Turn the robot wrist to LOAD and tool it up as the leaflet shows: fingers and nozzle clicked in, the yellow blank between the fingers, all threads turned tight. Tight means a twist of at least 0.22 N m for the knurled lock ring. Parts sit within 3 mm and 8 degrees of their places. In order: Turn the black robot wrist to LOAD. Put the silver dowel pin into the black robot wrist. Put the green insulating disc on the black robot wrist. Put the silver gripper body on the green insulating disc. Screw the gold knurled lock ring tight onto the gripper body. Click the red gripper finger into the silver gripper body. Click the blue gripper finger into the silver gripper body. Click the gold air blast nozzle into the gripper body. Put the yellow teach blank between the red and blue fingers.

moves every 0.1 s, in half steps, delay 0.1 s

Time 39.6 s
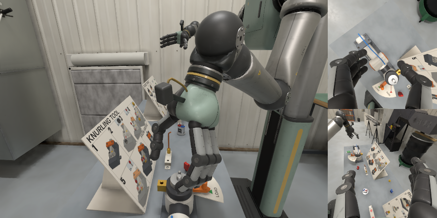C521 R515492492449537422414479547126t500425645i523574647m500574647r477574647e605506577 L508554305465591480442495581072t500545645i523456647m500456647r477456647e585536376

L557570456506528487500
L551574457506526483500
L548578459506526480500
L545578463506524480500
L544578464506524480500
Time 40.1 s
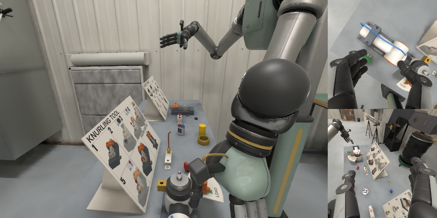C521 R514492492449537422414479547126t500425645i523574647m500574647r477574647e605506577 L522576293476597494464497593072t500545645i523456647m500456647r477456647e583534372

L544580464504524479500
L542580465502524478500
L539576468501524479500
L536566471500522481500
L528550478500516486500
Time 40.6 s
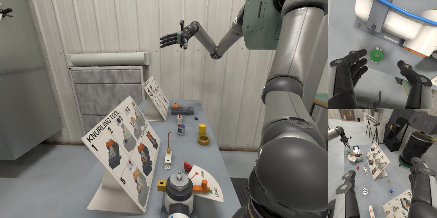C521 R514492492449537422414479547126t500425645i523574647m500574647r477574647e605506577 L533598284496600501486499599072t500545645i523456647m500456647r477456647e587530357

L520532487498510492500
L510516495498506496500
L506504499
hold
hold
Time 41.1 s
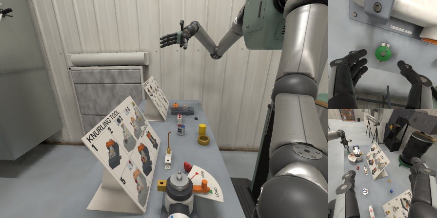C521 R514492492449537422414479547126t500425645i523574647m500574647r477574647e605506577 L536602282500600500491500600072t500545645i523456647m500456647r477456647e588528354

hold
L502518501501498498500t500496500i500504500m500503500r500503500
L499538502t500495500i500505500m500505500r500505500
L499544502
L500542500500498500500t500496500i500501500m500502500r500502500
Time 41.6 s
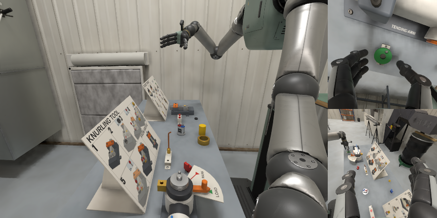C521 R514492492449537422414479547126t500425645i523574647m500574647r477574647e605506577 L535611282501600501490499600064t500541645i523460647m500460647r477460647e586527352

L502536501t500499500i500501500m500501500r500501500
L502526501t500498500i500502500m500501500r500501500
L502514501t500499500i500501500e499492487
L502506504
hold
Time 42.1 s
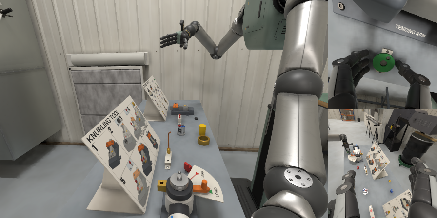C521 R515492492449537422414479547126t500425645i523574647m500574647r477574647e605506577 L535615282501600500489500599061t500540645i523461647m500461647r477461647e585525349

hold
L503504502t500498500i500502500m500502500r500502500
L503502502t500495500i500505500m500505500r500505500
hold
Lt500495500i500505500m500505500r500505500
L502502504t500495500i500505500m500505500r500505500
Lt500495500i500505500m500505500r500505500
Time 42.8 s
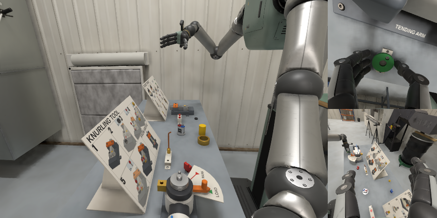C521 R514492492449537422414479547126t500425645i523574647m500574647r477574647e605506577 L535615282501600500490500599052t500536645i523467647m500466647r477466647e585525349

Lt500495500i500505500m500505500r500505500
Lt500500501i500505500m500501500r500505500
Lt500501500i500505500r500505500
L503502502i500505500r500505500
Li500505500r500505500
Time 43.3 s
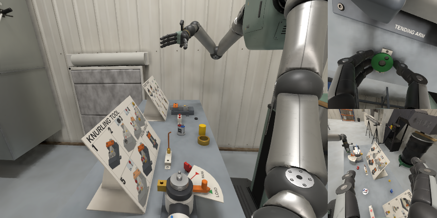C521 R514492492449537422414479547126t500425645i523574647m500574647r477574647e605506577 L535615282501600501490500599050t500534645i523473647m500467647r477472647e585525349

Li500505500r500505500
Li500505500r500505500
Li500505500r500505500
Li500499500r500505500
Li500501500r500501500
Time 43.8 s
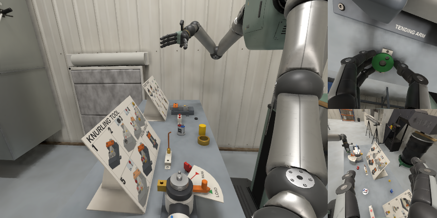C521 R514492492449537422414479547126t500425645i523574647m500574647r477574647e605506577 L535615282501600500490500599051t500536645i523478647m500467647r477478647e585525349

L504500505t500494499i500503499m500503499r500502499
L503486507502502501500t500489498i500506498m500505499r500504498
L502468508502506501500t500486497i500508498m500507499r500506498
L498450518500514500500r500507498
L495442530500522500500m500507499
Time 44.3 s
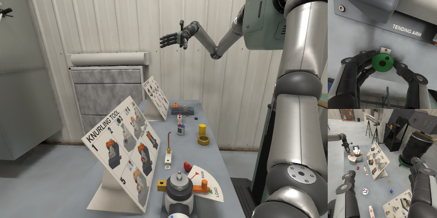C521 R514492491449537422414479547126t500425645i523574647m500574647r477574647e605506577 L535611283501600501493499600048t500534644i523479646m500469646r477478646e587528353

L494434539500528500500
L492428542500534500500
L488432545500536500500
L487438546502536501500
L485446545501536503500
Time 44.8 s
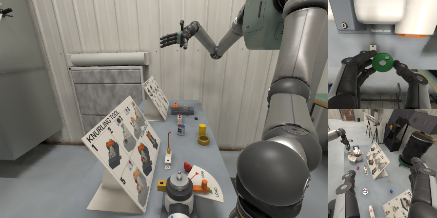C521 R514492492449537422414479547126t500425645i523574647m500574647r477574647e605506577 L532593294500600500523500597047t500534644i523479646m500469646r477478646e589533364

L482454546501534503500
L479462548502534504500
L479470548502536504500
L479474548502536504500
L476478549502536501500
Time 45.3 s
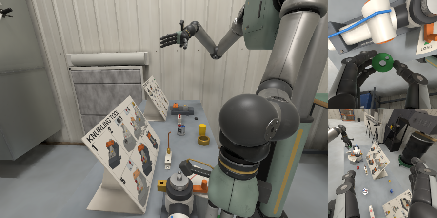C521 R514492492449537422414479547126t500425645i523574647m500574647r477574647e605506577 L526582307497600501554501584047t500534644i523479646m500469646r477478646e585535374

L476484549500534500500
L475488550500534500500
L475494550499534497500
L474498552498536496500
L475500550498534496500
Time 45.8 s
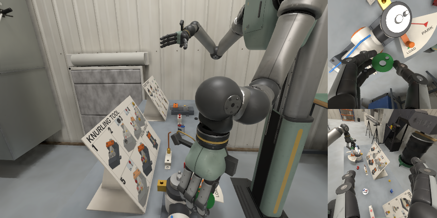C521 R514492492449537422414479547126t500425645i523574647m500574647r477574647e605506577 L519579321498600502579501561047t500534644i523479646m500469646r477478646e582535380

L478500545498530496500
L483502537498524499500
L488502526500516500500
L494500513500510500500
hold
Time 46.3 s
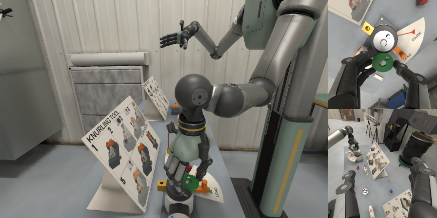C521 R514492492449537422414479547126t500425645i523574647m500574647r477574647e605506577 L514579331500600500591500541047t500534644i523479646m500469646r477478646e582536383

L503498499
hold
hold
L490498522500498500500
L479502544502496501500e494500517
L482508543502496501500e496500514
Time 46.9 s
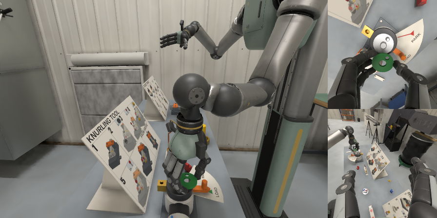C521 R514492492449537422414479547126t500425645i523574647m500574647r477574647e605506577 L511580336500600500591500542047t500534644i523479646m500469646r477478646e581536385

L488512530
L496518514
L501520503
L503514499
hold
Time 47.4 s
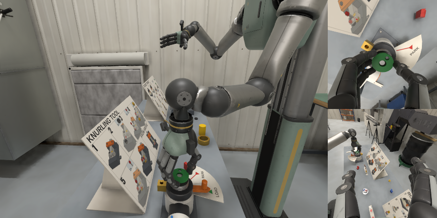C521 R514492492449537422414479547126t500425645i523574647m500574647r477574647e605506577 L509584340500600501590500543047t500534644i523479646m500469646r477478646e583536385

hold
hold
L503506499
L503512499
L503510499
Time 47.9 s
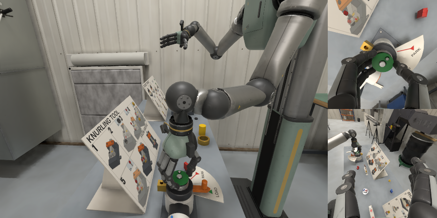C521 R514492492449537422414479547126t500425645i523574647m500574647r477574647e605506577 L509586340500600501590500543047t500533644i523479646m500469646r477478646e583536384

hold
hold
L503500499t500491498i500506498m500506499r500505499
L501498498t500497500i500502500m500502500r500502500
Lt500501500i500499500m500499500r500499500
hold
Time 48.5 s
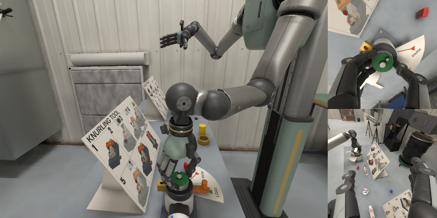C521 R514492492449537422414479547126t500425645i523574647m500574647r477574647e605506577 L509585340500600501590500543049t500535645i523478647m500468646r477478646e583536384

Li500499500m500499500r500499500
Lt500501500i500499500m500499500r500499500
L503498499t500503500i500497500m500497500r500497500
Lt500507500i500490500m500493500r500490500
Lt500510500i500482499m500491500r500484500
Lt500506500i500486499m500494500
Li500492500m500498500
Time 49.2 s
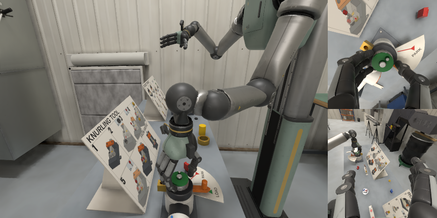C521 R514492492449537422414479547126t500425645i523574647m500574647r477574647e605506577 L510585340500600501590500543066t500543645i523462646m500459646r477463646e583536384

Lt500499500
Lm500501500
hold
hold
L503472499t500497500i500502500m500502500r500501500
L501448506499498502500t500496500r500502500
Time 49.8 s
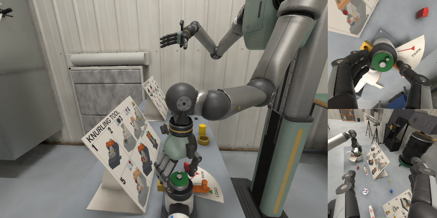C521 R514492492449537422414479547126t500425645i523574647m500574647r477574647e605506577 L510583340500600501590500543065t500542645i523460647m500460646r477461646e583536385

L496452533498494503500t500499500i500501500r500501500
L492468564495490504500t500497500i500502500m500502500r500502500
L490482586492488505500t500499500i500501500m500501500r500501500
L488492597492486505500
L486496603492484505500e529508514
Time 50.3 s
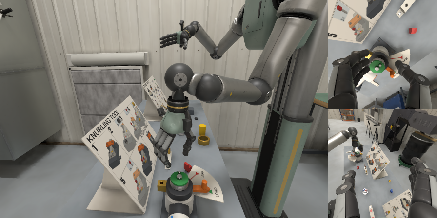C521 R514492492449537422414479547126t500425645i523574647m500574647r477574647e605506577 L506575361495600494585507553060t500539645i523462647m500462646r477462646e588538393

L485498605492482505500e522506507
L491498603493482503500
L497498605495482504500
L503498602500482504500
L509500604502482504500
